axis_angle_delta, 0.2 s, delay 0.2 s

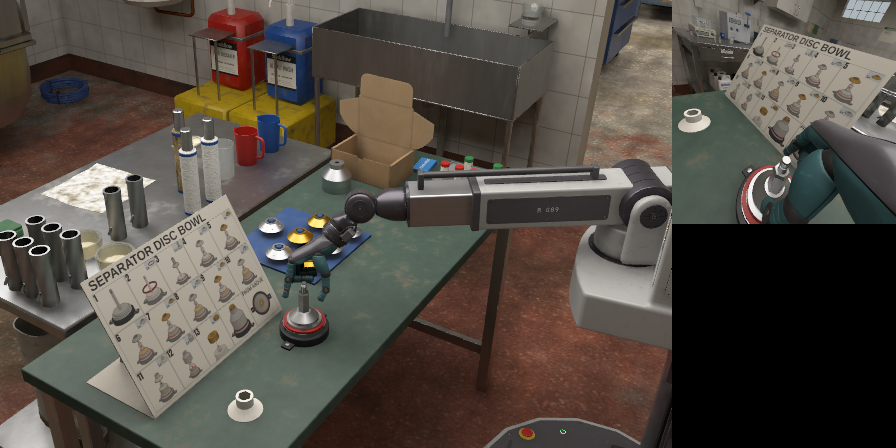R 679 346 103, -11 37 -92, 96 28 0, 37, tips 15 9 122, 15 88 122, 7 35 83, -8 30 74, -18 31 66. Base. Camera 96 1568 1077, 33 -80 -51, -92 -39 1

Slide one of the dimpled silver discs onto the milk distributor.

position: 0.0 0.0 0.0; gripper: 4.9; thumb: 0.0 -0.8 0.0; index: 0.0 0.6 -0.1; middle: -0.1 0.2 0.4; ring: 0.0 0.1 0.3; little: 0.0 0.1 0.3
